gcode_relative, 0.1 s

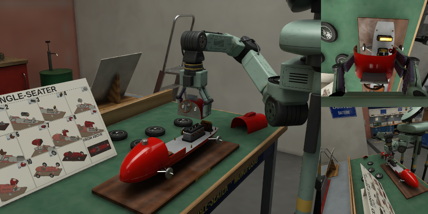R 507 142 150, 0 -1 -100, -100 -3 0, 95. Base. Camera -89 1119 508, 58 -76 -29, -80 -60 -1

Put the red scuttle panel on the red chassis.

G91 G1 X-5.1 Y22.2 Z-0.5 A0.0 B0.0 C0.0 S85.0
